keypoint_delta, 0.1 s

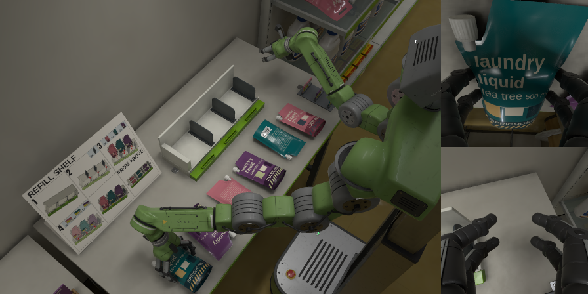R 197 1196 1292, -43 71 55, 78 0 62, 46, tips 19 -30 147, 18 31 147, -18 31 147, -18 -30 147. L -143 1373 460, 33 92 -22, 54 1 84, 94, tips 18 58 147, 18 -53 146, -18 -54 146, -18 53 147. Base. Camera 2195, 0 83 56, 100 0 0

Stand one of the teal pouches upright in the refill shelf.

R500500500496500497503500503t500500500i500500500m500500500r500500501 L500501500493499490506499511t500490500i500505500m500506500r500495500 B500500500
